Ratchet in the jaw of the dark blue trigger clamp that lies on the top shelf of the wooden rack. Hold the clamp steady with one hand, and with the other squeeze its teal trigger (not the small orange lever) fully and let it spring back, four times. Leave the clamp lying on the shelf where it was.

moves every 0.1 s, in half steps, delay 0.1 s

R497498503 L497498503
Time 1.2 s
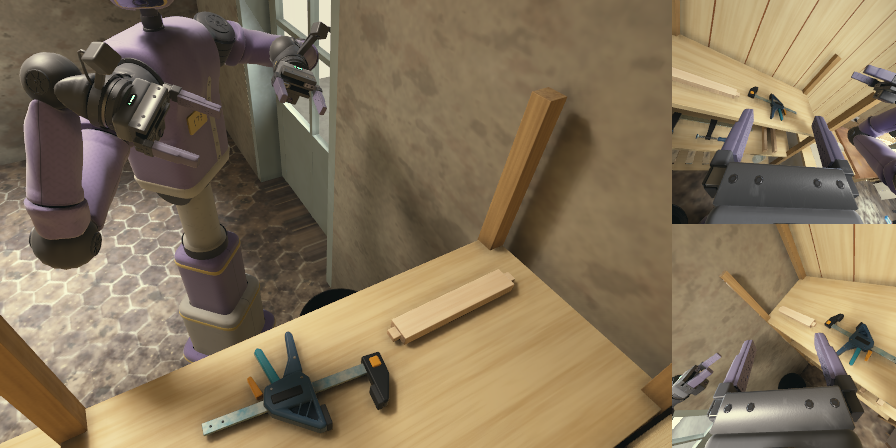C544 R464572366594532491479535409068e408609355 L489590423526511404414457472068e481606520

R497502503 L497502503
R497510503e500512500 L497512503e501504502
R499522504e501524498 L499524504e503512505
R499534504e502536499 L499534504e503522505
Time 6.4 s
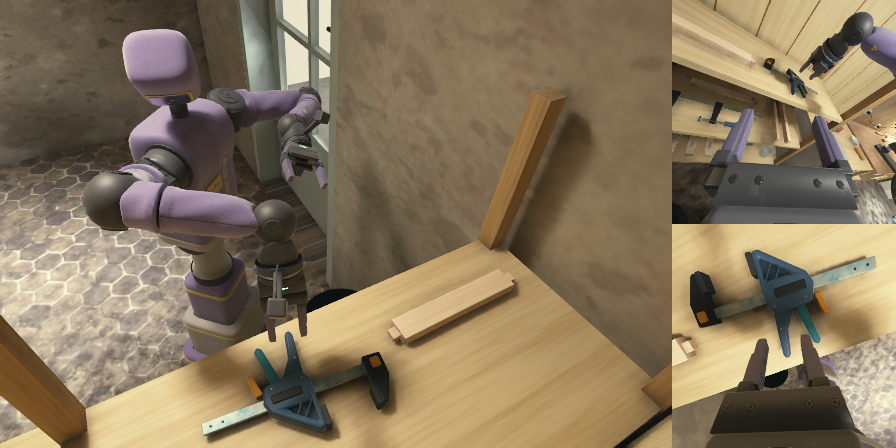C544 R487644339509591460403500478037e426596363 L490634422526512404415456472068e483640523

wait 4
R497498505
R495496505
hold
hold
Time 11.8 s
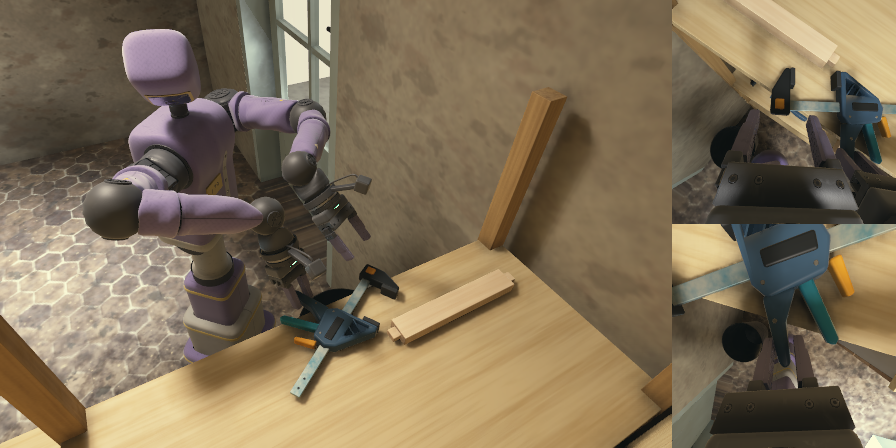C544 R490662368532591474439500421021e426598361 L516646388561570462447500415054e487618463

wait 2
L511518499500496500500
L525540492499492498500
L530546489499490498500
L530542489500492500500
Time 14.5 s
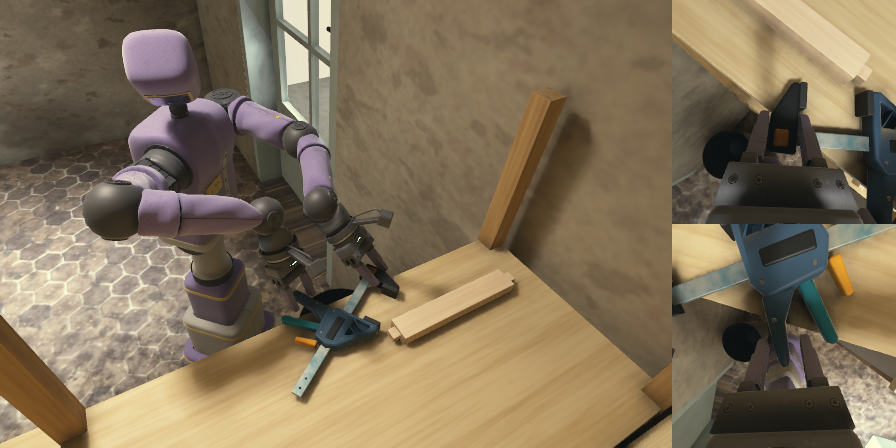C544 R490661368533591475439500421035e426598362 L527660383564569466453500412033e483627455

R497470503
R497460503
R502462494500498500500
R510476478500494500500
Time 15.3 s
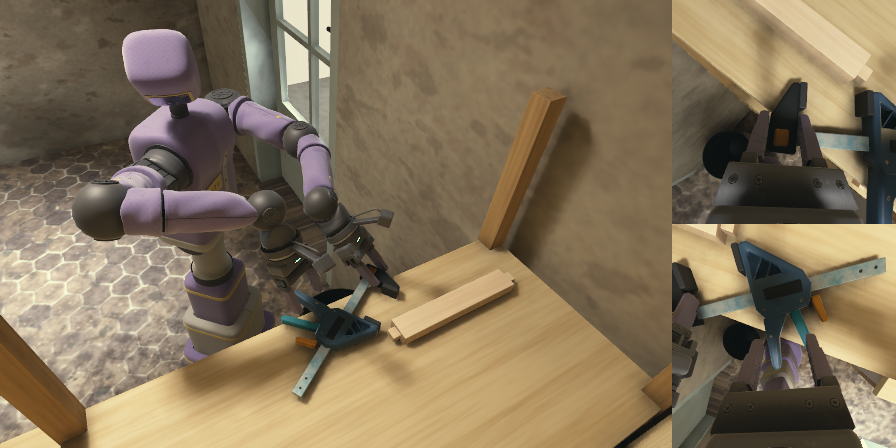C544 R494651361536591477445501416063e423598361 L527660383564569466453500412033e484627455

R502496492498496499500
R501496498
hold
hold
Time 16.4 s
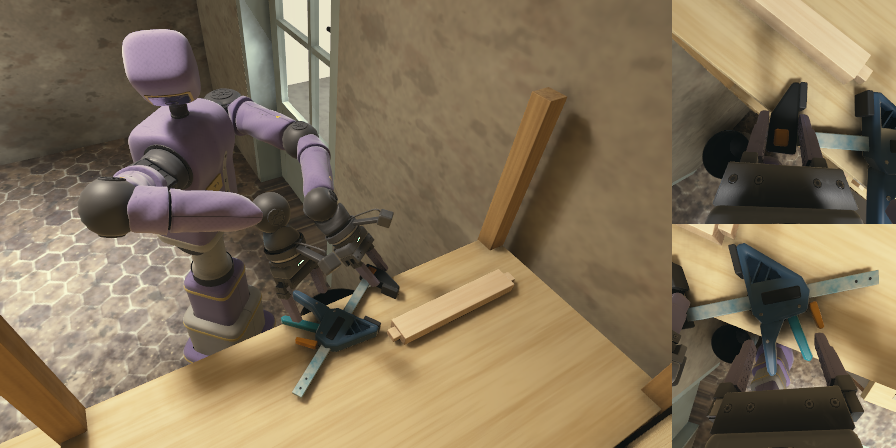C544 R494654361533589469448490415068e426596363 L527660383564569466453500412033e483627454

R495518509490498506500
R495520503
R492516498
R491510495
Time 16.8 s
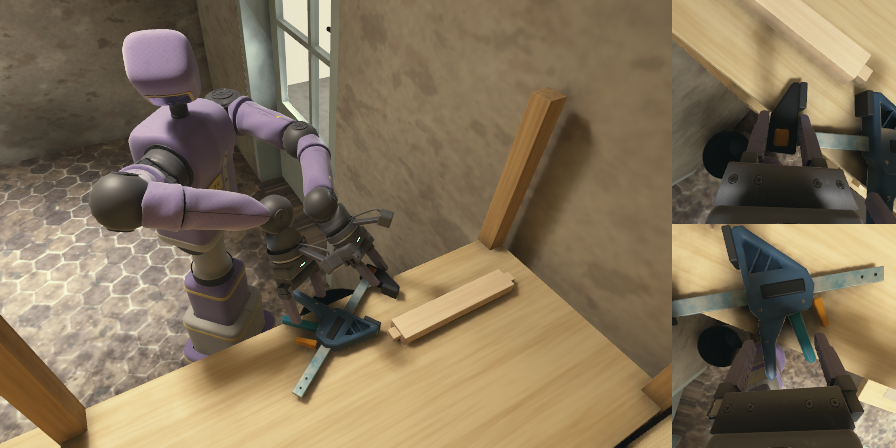C544 R494658361530589466449485415068e428596363 L527660383564569466453500412033e483627455

R495506497507500496500
R496506499515500491500
R498506501517500490500
R497506503515500491500
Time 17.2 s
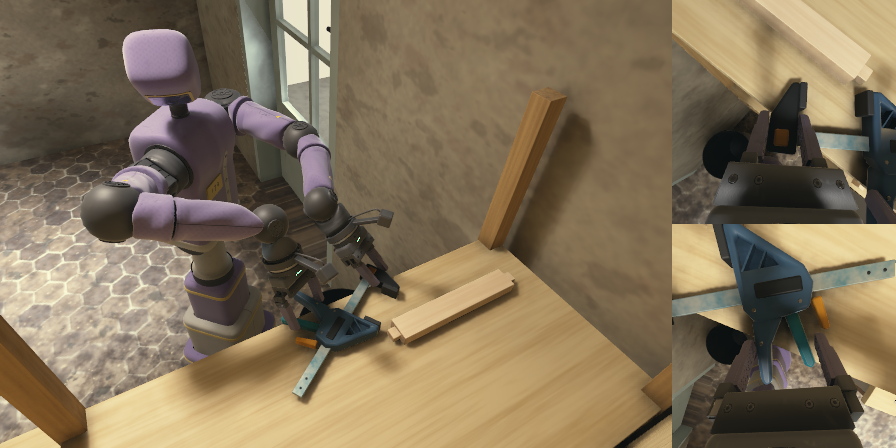C544 R493660360535590474449495414068e424600360 L527660383564569466453500412033e483627455

R498508506510500494500
R498508506
hold
R497500503
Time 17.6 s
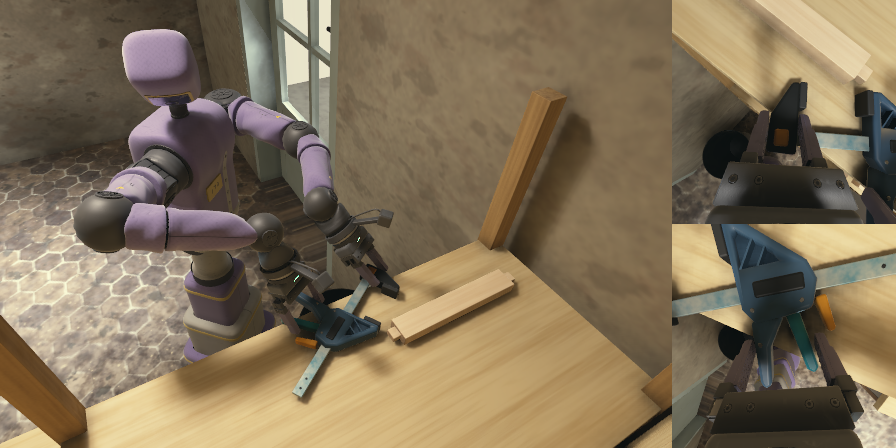C544 R493662360537590478449500414068e423602359 L527660383564569466453500412033e483627455

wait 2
R497500503499502502492e507508498
R497500503499502502484e509506498
R498498506500504500500
R499498510498506499490
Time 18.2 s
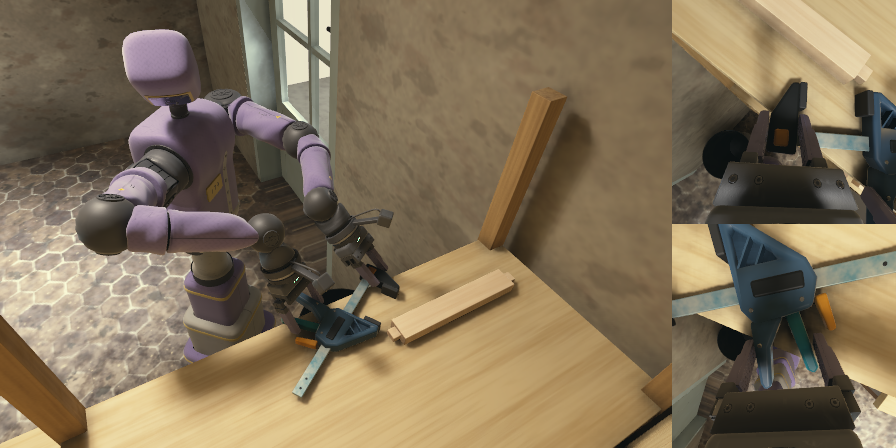C544 R494662361536591478448500415058e424602359 L527660382564569466454499411033e483627454

R499498512498508499490 L499498510501502498500
R501498513500510500490
R501498511500510500490
R500498506500510500490
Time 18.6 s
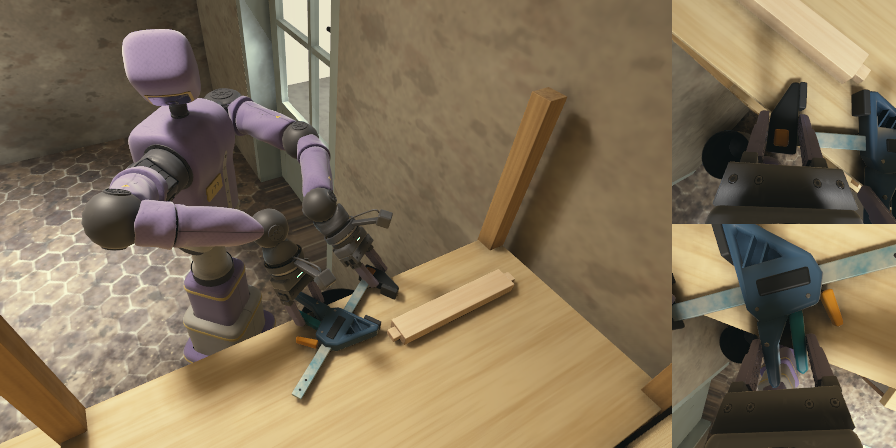C544 R494662363535590476444500417047e426600360 L527660382564569465453499412033e483627455

R499498504498508499490
R498498501498506499490
R495498497500500500490
R493498494500496500522
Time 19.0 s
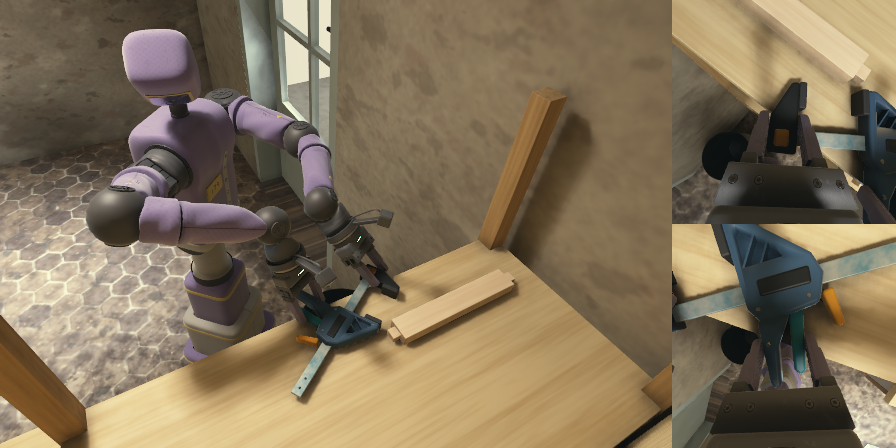C544 R495662364535590475443500418046e427600360 L527660383563569465452499412033e484627455

R492498492498492499500
R492498492498492499500
R493498496500494500500
hold
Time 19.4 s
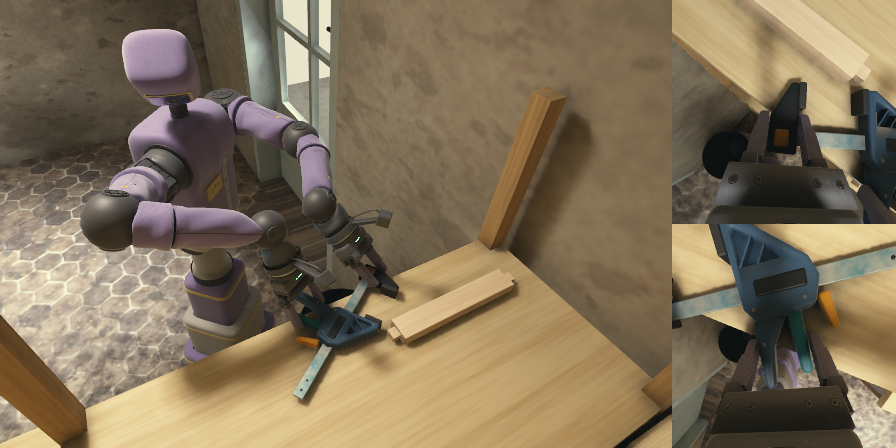C544 R494662361537590477447500415068e424602359 L527660383564569465452499412033e484627455

hold
R497498503500500500492
R497498503
hold
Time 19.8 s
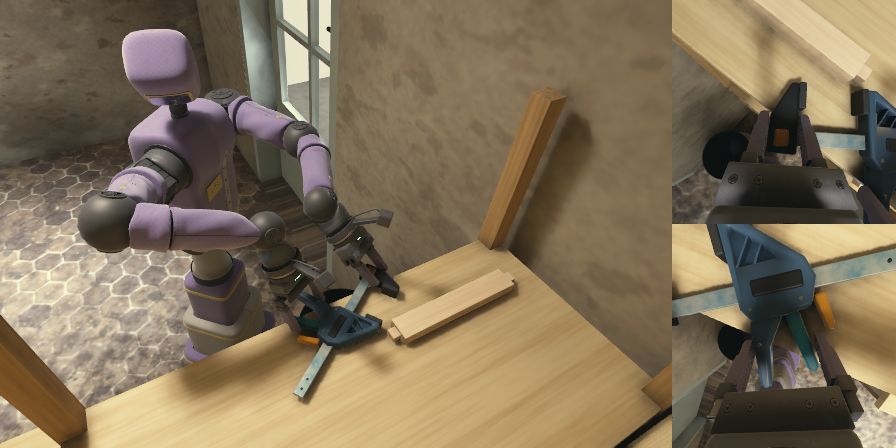C544 R494662362537590478448500415063e424602359 L527660383564569466453499412033e484627455

R497498503500500500493
hold
hold
hold
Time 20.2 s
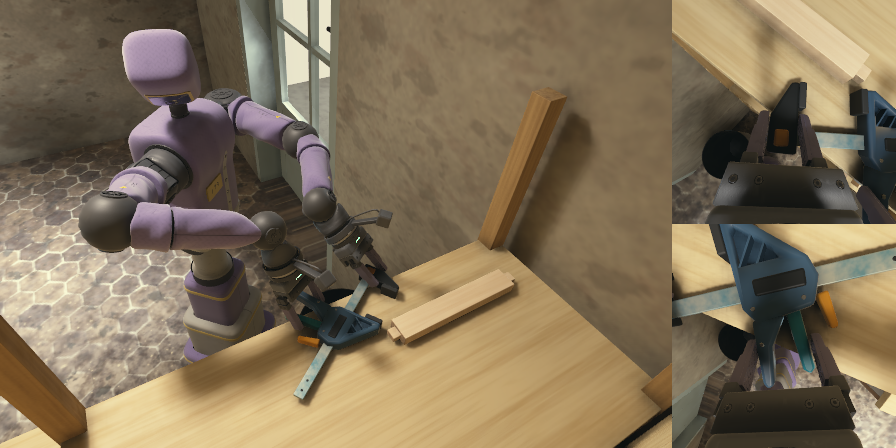C544 R494662362537590478448500414059e424602359 L527660382564569466453499412033e483627454

hold
hold
R497498503500500500500 L497498505500500500500
hold
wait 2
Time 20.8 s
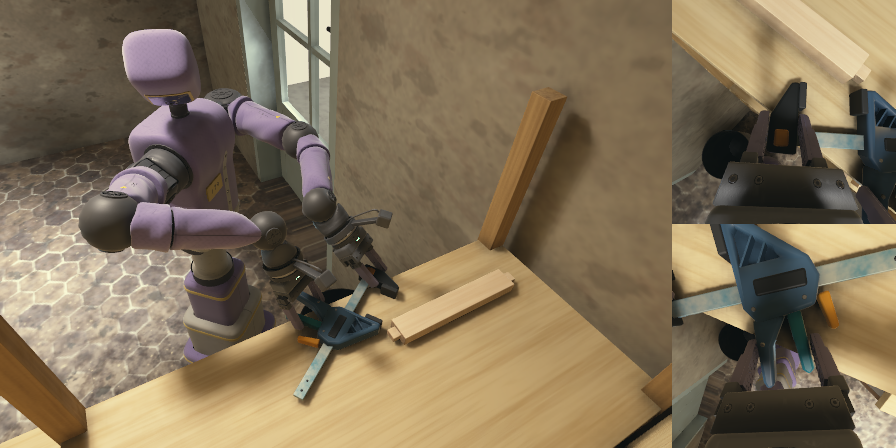C544 R494662362537590478448500414058e424602359 L527660382564569466453499412033e483627454

hold
R496498501498500499500
R494498498498500499490
R495496503498504499490
R498496508500508500490
R501498511500510500490
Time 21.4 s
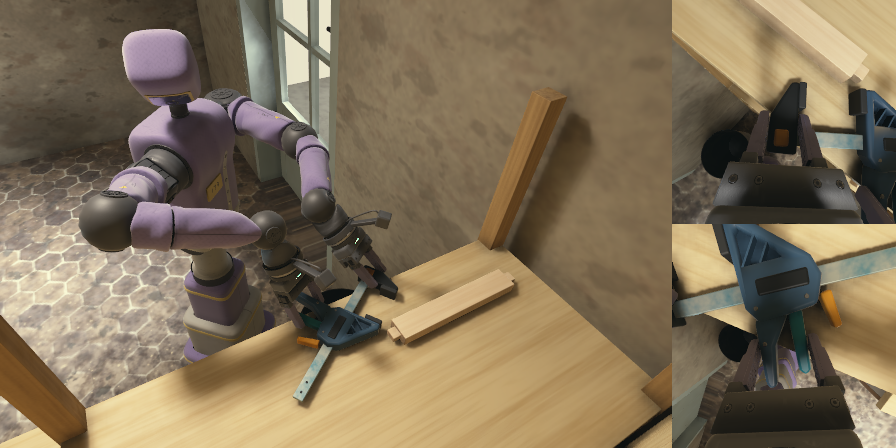C544 R494662363537590478447500415052e425601359 L527660382564569466453499412033e483627454

R503498513498510499490
R501498511498510501490
R500496508499510502490
R498498506500508500490
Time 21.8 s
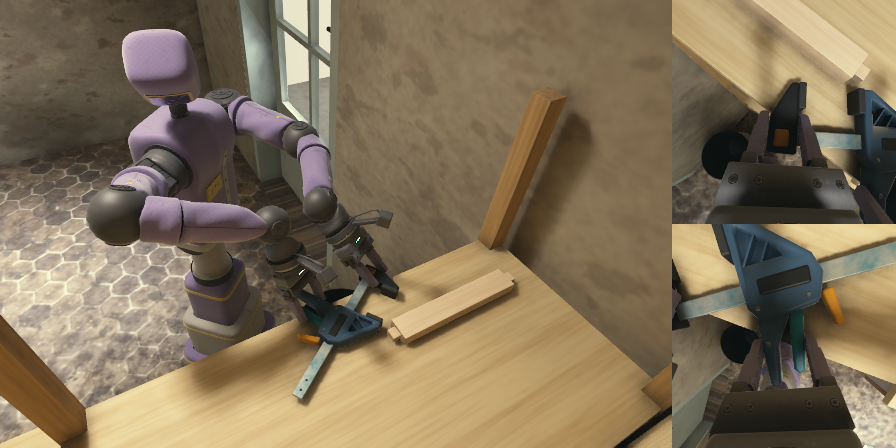C544 R495662365535590476443500418046e427600361 L527660382563569465452499412033e484627455

R499498502498506499490
R497496497498502499500
R495496495498496499522
R492498492498494499500
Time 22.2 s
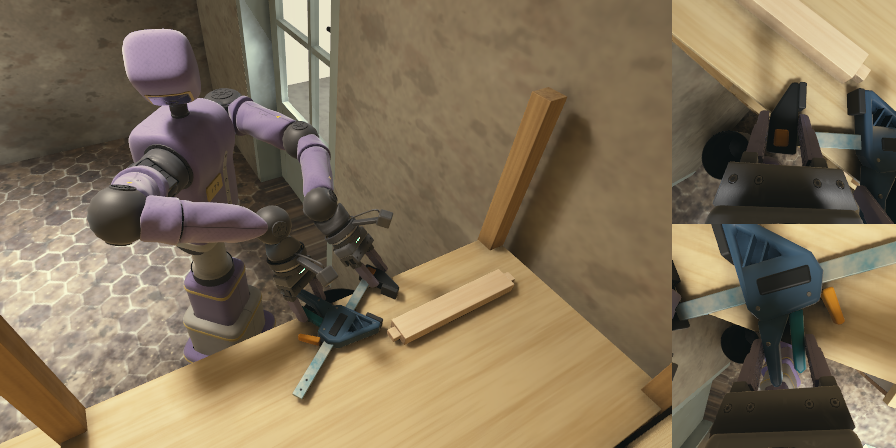C544 R495662364536590476445500416046e427600360 L527660382564569466454499411033e483627454

R489498493498492499500
R494496500500494500500
hold
hold
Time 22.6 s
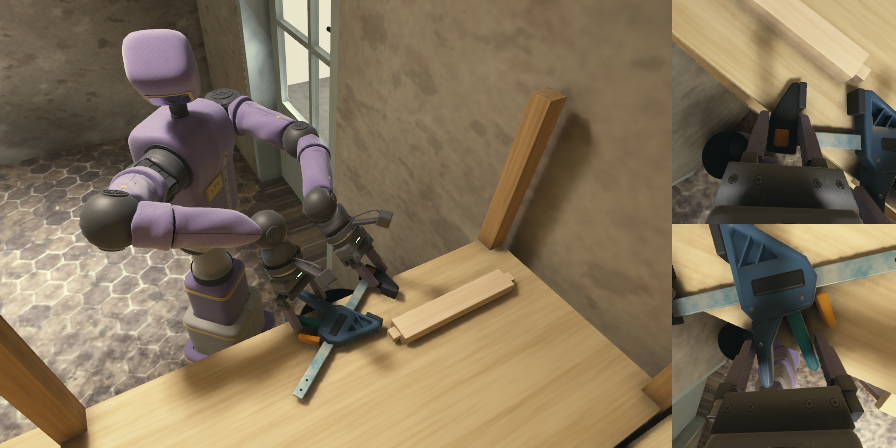C544 R494662363537590478449500414068e425601359 L527660382564569465453499412033e483627455

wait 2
R498498501500500500492
R498498499500500500484
R499498504500502500500
R500498508498506499490
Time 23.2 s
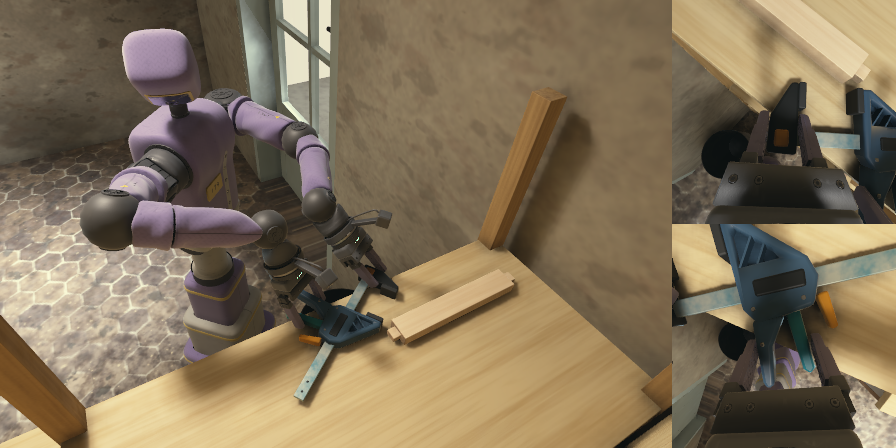C544 R495662363537590478448500414056e425601360 L527660382564569466454499411033e483627454

R501498511498510499490
R501498513500510500490
R499498510500510500490
R500498506500508500490
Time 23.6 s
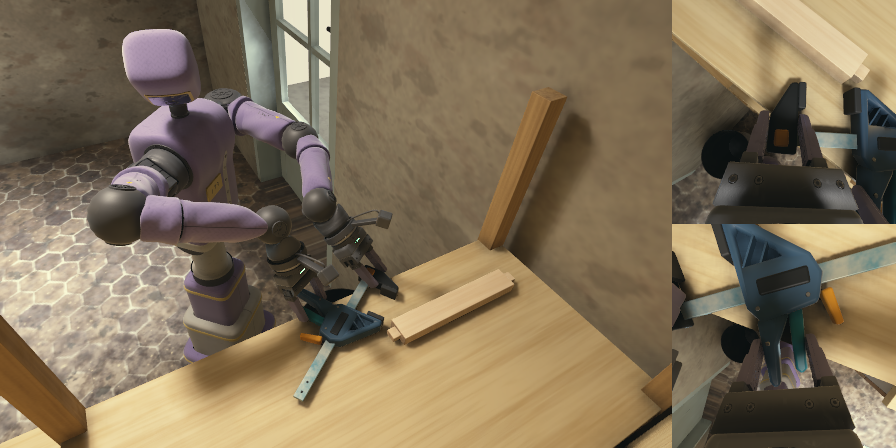C544 R496662365536590476444500417046e428599361 L527660382563569465453499412033e483627454

R499498504500508500490
R498498501498506499490
R495498497498500499490
R494498492500496500522
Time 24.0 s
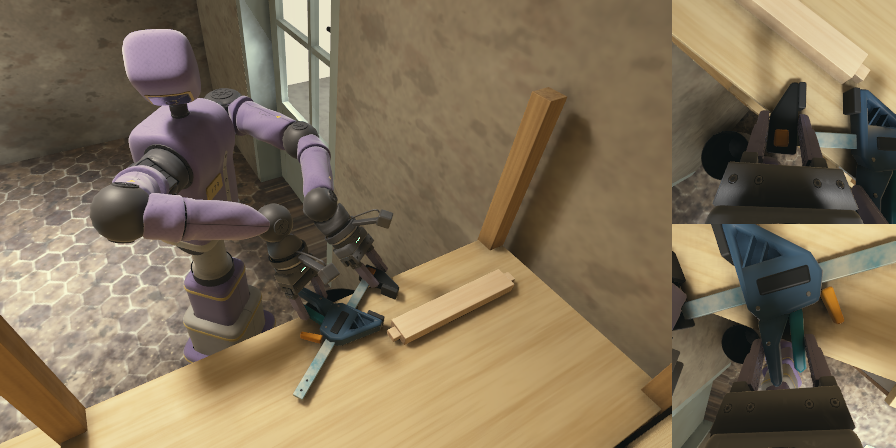C544 R496662365536590476445500417046e428599361 L527660382564569465453499412033e483627454

R492498490500492500500
R492498492498492499500
R494498498498496499500
hold
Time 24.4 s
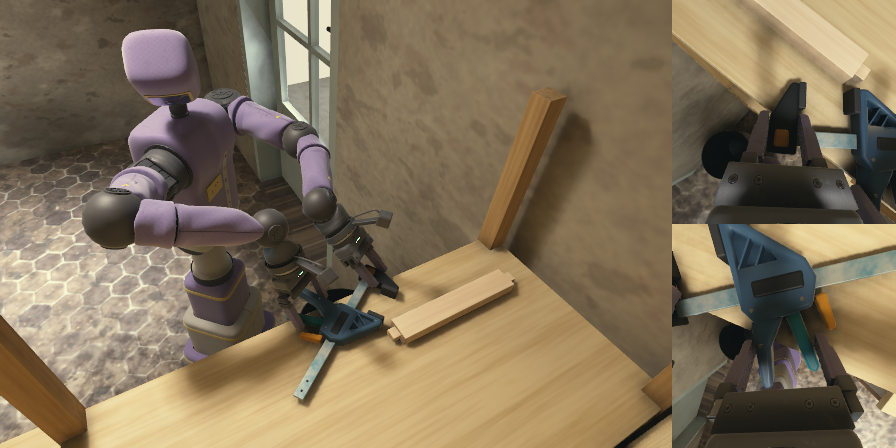C544 R495662363537590478449500414068e425601360 L527660382564569465453499412033e483627454

hold
R497498503500500500492
hold
hold
R497498503500500500492
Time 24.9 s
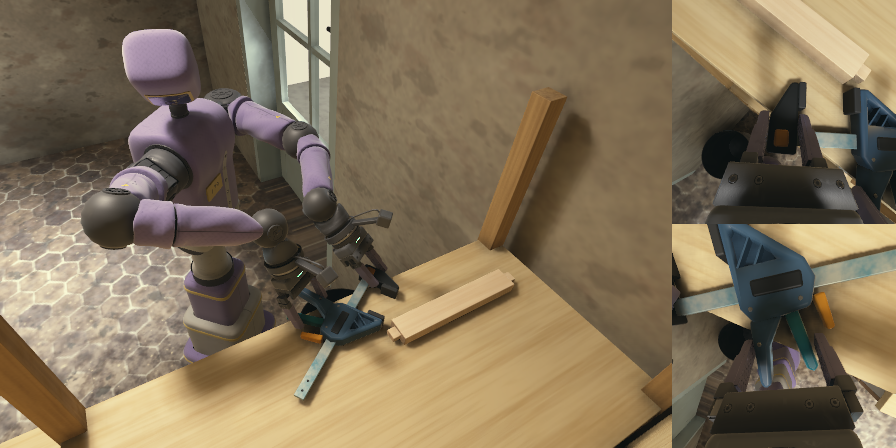C544 R495662363537590478449500414063e425601360 L527660382564569466454499411033e483627454

hold
hold
hold
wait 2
R497498503500500500500 L497498505500500500500
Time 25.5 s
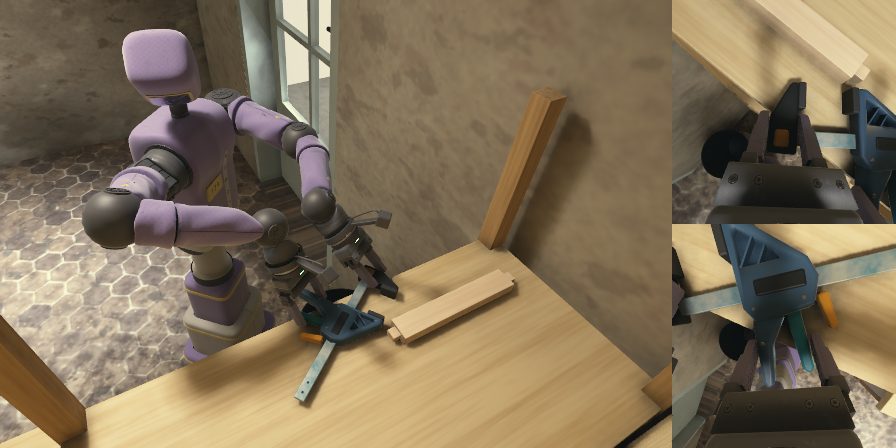C544 R495662364538590478449500414059e425601360 L527660382564569466454499411033e483627454

hold
hold
R497498503500500500503
hold
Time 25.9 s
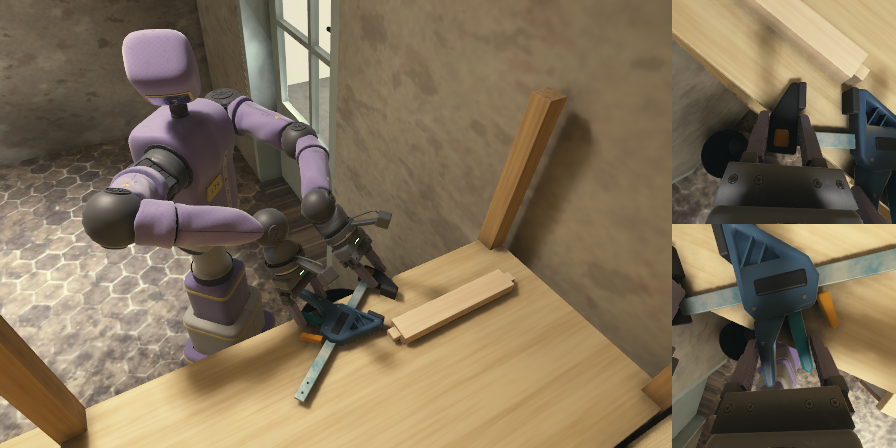C544 R495662364537590479450500414058e426601360 L527660382564569466454499411033e483627454

hold
R496498501
R496498501498502499490
R497498505498506499500
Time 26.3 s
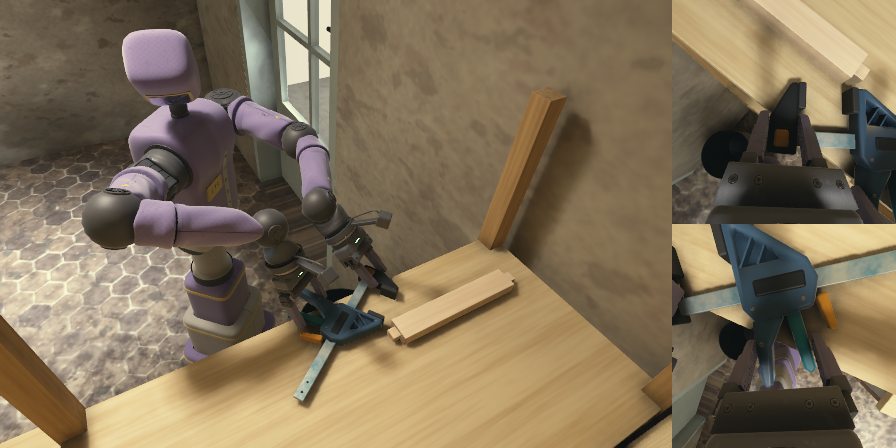C544 R495662363537590479450500414062e425601360 L527660382564569466454499411033e483627454

R499498512500508500490
R503498513499508502490
R501498513499510502490
R501498513500508500490
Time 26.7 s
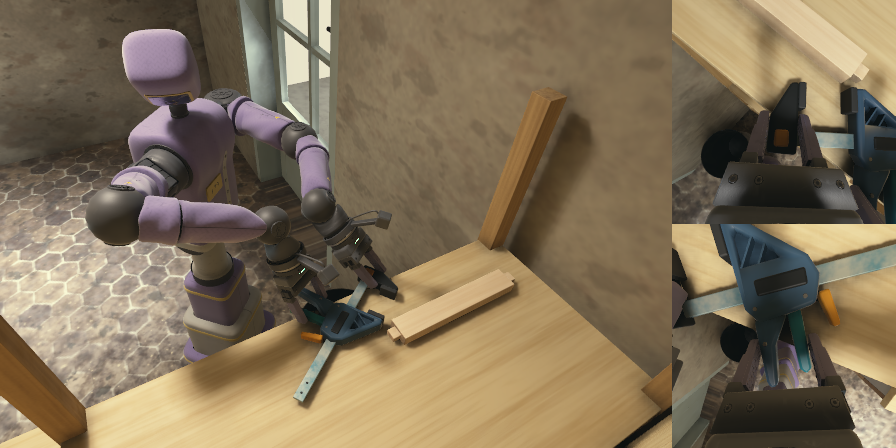C544 R495662365536590477446500416053e427600361 L526660382564569466453499412033e483627454

R500498508500508500490
R498498506500506500490
R498498501498504499490
R496498499498498499490
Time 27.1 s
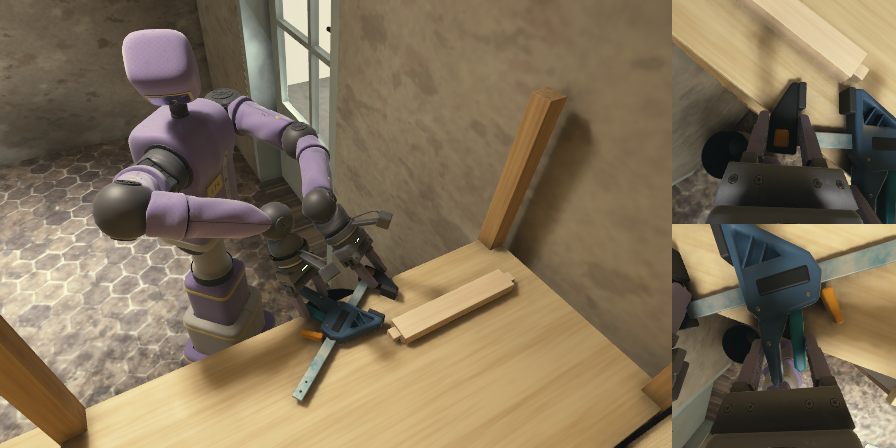C544 R496662366536590476443500418046e429599362 L527660382563569465453499412033e483627454

R495498495500494500522
R492498492500490500500
R490498491498490499500
hold
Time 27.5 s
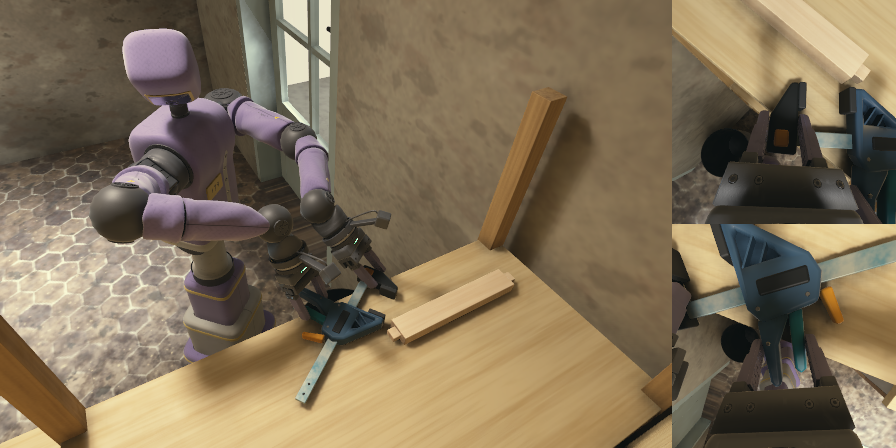C544 R495662364537590478448500415061e426600360 L526660382564569466454499411033e483627454

R497498503500498500500
R498498506
R500498506
R498498506
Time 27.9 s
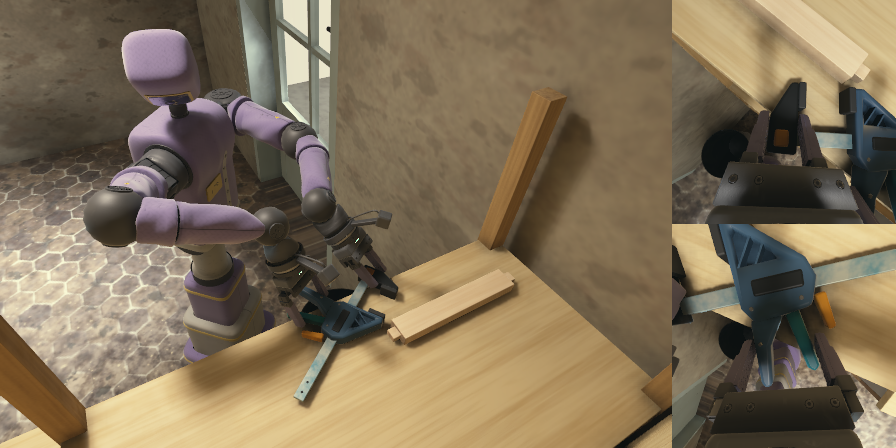C544 R495662364537590478449500414068e426600360 L527660382564569466454499411033e483627454

hold
hold
R497486503
R497472503
